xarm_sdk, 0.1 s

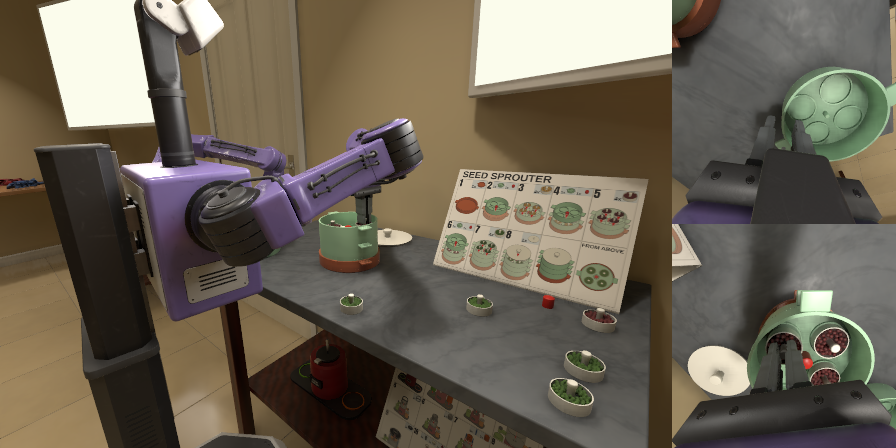R 524 -25 140, 0 0 -100, -100 3 0, 11. L 386 263 97, 0 0 -100, -90 43 0, 26. Base. Camera -106 -715 396, 58 76 -28, 79 -61 -4
right.set_servo_cartesian([523.7, -25.1, 140.4, -180.0, -0.2, -91.9])
right.set_gripper_position(102)
left.set_servo_cartesian([386.4, 262.8, 96.9, 180.0, 0.2, -115.6])
left.set_gripper_position(239)
base.move(0.0, 0.0, 0.0)

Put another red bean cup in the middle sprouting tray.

right.set_servo_cartesian([523.8, -25.0, 129.3, -180.0, -0.1, -91.8])
right.set_gripper_position(2)
left.set_servo_cartesian([386.1, 262.7, 97.1, 180.0, 0.2, -115.6])
